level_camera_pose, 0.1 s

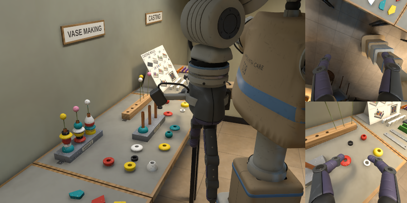R 143 526 1359, -42 58 70, 86 0 52, 60, tips 0 -38 146, 0 38 147. L 82 270 379, 0 100 0, -3 0 100, 126, tips 0 75 146, 0 -74 147. Base. Camera 640, 0 38 93, 100 1 0
R536632590458558570586500552060t500500500i500500500 L521567345500600500497500600126t500500500i500500500 B500500500

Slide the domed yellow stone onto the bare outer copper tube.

R542635603469558576593500538060t500499500
